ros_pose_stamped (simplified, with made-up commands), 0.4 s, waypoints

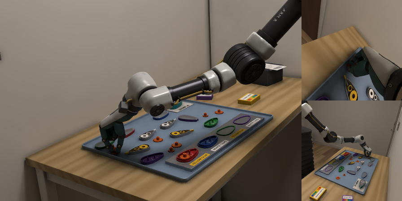R 517 -563 22, 0 0 -100, 50 -86 0, 0, tips 15 37 124, 16 57 126, 7 44 70, -10 40 62, -21 39 56. Base. Camera 1127 418 546, -58 -75 -31, -77 63 -8
pose: {position: {x: 0.5167, y: -0.5632, z: 0.0224}, orientation: {x: -0.966, y: -0.260, z: -0.001, w: 0.001}}
gripper: {position: 0.0000}
thumb: {thumb_x: 0.0148, thumb_y: 0.0367, thumb_z: 0.1242}
index: {index_x: 0.0161, index_y: 0.0572, index_z: 0.1255}
middle: {middle_x: 0.0066, middle_y: 0.0442, middle_z: 0.0703}
ring: {ring_x: -0.0098, ring_y: 0.0400, ring_z: 0.0624}
little: {little_x: -0.0207, little_y: 0.0390, little_z: 0.0565}
base: {forward: 0.0000, left: 0.0000, turn_left: 0.000}

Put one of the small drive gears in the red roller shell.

pose: {position: {x: 0.5167, y: -0.5632, z: 0.0263}, orientation: {x: -0.966, y: -0.260, z: -0.001, w: 0.001}}
thumb: {thumb_x: 0.0157, thumb_y: 0.0415, thumb_z: 0.1225}
index: {index_x: 0.0167, index_y: 0.0525, index_z: 0.1238}
middle: {middle_x: 0.0066, middle_y: 0.0442, middle_z: 0.0668}
ring: {ring_x: -0.0097, ring_y: 0.0409, ring_z: 0.0590}
little: {little_x: -0.0207, little_y: 0.0400, little_z: 0.0540}
